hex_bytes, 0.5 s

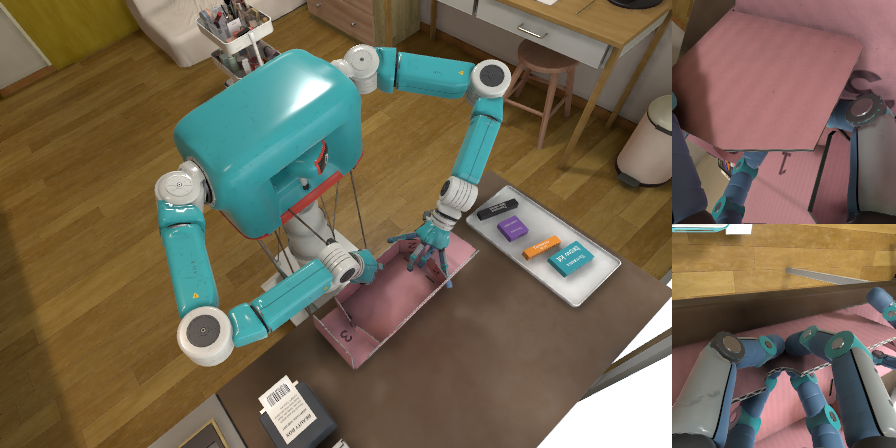R -39 932 478, 31 87 37, 95 -28 -12, 0, tips 0 -9 121, 11 0 120, 0 5 123, -5 0 122. L 73 945 486, -50 72 -48, 52 69 50, 40, tips 0 27 123, 96 0 109, 0 -27 123, -96 0 109. Base. Camera 1739, -12 82 55, 99 14 0

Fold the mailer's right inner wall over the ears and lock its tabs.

800800800800800800FFF80080080080080080080080080080080080083A7F183581C7587D7ADA8008008008008008008008008007D98007CC800800800
